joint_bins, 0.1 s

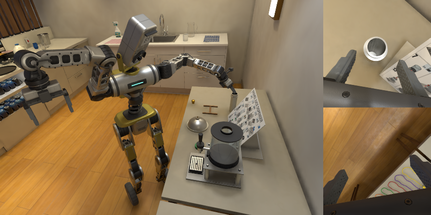R joints 142 -13 98 80 41 103 105, 345 -429 561, 0 0 -100, -10 100 0, 110. L joints 100 125 -107 104 -129 65 64, 192 708 220, 15 55 -82, 97 -26 0, 72. Torso joints 468. Base. Camera 1056 -349 941, -74 39 -55, 51 86 -8

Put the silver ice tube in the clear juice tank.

128 128 128 127 128 129 128 255 127 128 129 127 129 127 128 166 127 128 128 128
